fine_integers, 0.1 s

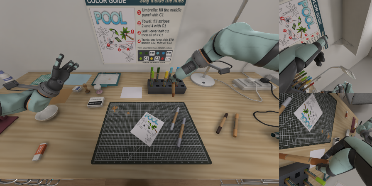R 622 -156 187, 62 10 -78, -46 85 -26, 2, tips 14 30 104, 13 51 106, 6 38 53. L 565 240 270, -23 -86 46, -97 18 -15, 0, tips 55 -80 67, 19 -57 83, 5 -59 87. Base. Head 0 23. Camera 274 0 433, 72 0 -69, 0 -100 0
62226,-15571,18704,-7034,23601,-1168,215,1366,2962,10446,1294,5095,10561,551,3780,5293,56474,23989,27044,6434,-10062,13149,0,5454,-7989,6672,1908,-5746,8263,451,-5948,8702,0,0,0,10,3998

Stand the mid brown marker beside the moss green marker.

63670,-13914,20465,-3758,24074,262,0,1604,5223,9457,1737,2797,9563,547,3786,5313,56475,24002,27033,6441,-10059,13144,0,5434,-7995,6680,1886,-5808,8272,452,-5978,8736,9,3,2,15,4001
